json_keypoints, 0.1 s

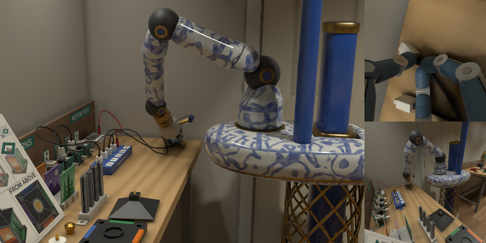R 371 -245 10, -20 -68 -71, 19 68 -70, 6, tips 0 -21 147, 6 -1 143, -6 0 143. Base. Camera 66 1374 510, 17 -95 -25, -98 -18 0
{"arm": {"points": [395.1, -163.9, 95.2, 368.9, -254.0, 19.2, 373.8, -236.2, 0.9], "thumb": [0.0, -21.1, 146.9], "index": [6.0, -0.7, 142.7], "middle": [-6.0, -0.3, 142.7]}, "base": [0.0, 0.0, 0.000]}

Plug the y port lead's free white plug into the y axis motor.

{"arm": {"points": [394.9, -163.9, 95.3, 368.2, -255.8, 21.3, 374.1, -234.4, -0.8], "thumb": [0.0, -21.4, 146.8], "index": [-8.9, -3.4, 134.8], "middle": [10.1, -4.1, 133.7]}, "base": [0.2, -0.1, 0.001]}
